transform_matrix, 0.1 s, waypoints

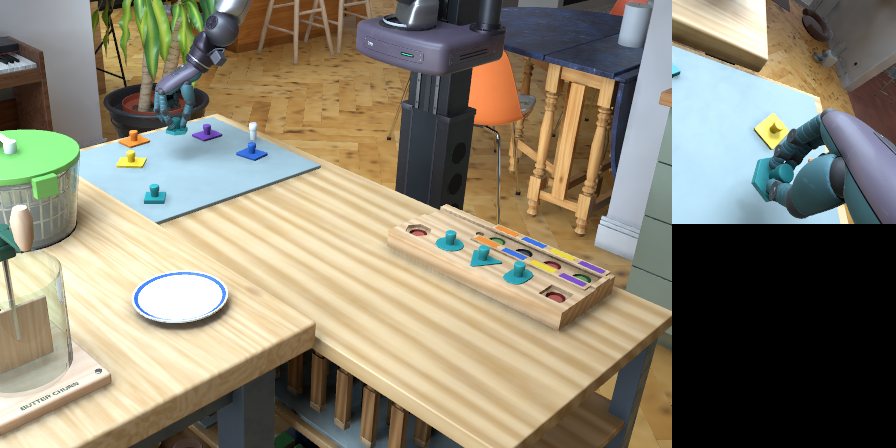R 598 -215 101, 1 0 -100, 90 -44 0, 9, tips 16 32 124, 23 55 125, 6 56 125, -10 40 60, -21 40 54. Base. Camera 1579 1261 751, -64 -62 -46, -71 70 4
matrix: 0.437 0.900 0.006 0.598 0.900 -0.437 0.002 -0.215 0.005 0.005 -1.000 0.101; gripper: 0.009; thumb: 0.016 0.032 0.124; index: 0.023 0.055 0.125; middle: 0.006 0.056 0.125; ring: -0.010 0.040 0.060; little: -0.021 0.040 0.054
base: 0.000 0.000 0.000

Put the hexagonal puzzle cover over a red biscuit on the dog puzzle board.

matrix: 0.309 0.951 0.021 0.576 0.951 -0.309 0.005 -0.093 0.012 0.019 -1.000 0.105; gripper: 0.000; thumb: 0.016 0.042 0.121; index: 0.023 0.052 0.124; middle: 0.006 0.051 0.123; ring: -0.010 0.041 0.058; little: -0.021 0.041 0.051
base: 0.000 0.001 0.000
